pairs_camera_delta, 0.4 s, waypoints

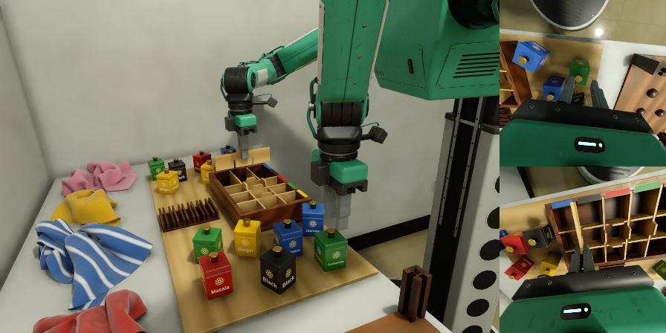R -17 -36 940, 6 93 36, 36 31 -88, 3. L 160 94 601, 6 93 36, 28 33 -90, 32. Base. Camera 1187, -6 -93 -35

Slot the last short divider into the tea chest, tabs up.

R: position x=+1 y=+15 z=+6 grip=-3 | base forward=+0 left=+0 turn_left=+0.0
